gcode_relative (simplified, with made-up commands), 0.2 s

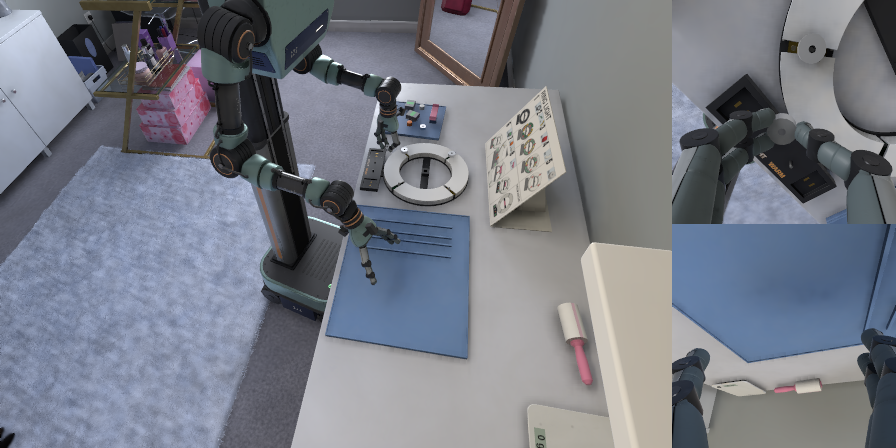R 467 -286 140, 55 -1 -83, 0 100 -1, 126, tips 0 -75 146, 12 74 147, -12 74 147. L 265 226 82, 0 0 -100, 91 -42 0, 15, tips 0 17 145, 12 -15 146, -12 -15 146. Base. Camera 728 -909 1121, -35 54 -77, 89 46 -8

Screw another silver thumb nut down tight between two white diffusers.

T1 G91 G1 X-0.1 Y-0.9 Z-0.2
T2 G91 G1 X-0.1 Y-0.8 Z0.3 A0.0 B0.0 C0.0 S0.1
M100 (base) 21.2 -34.6 -0.1
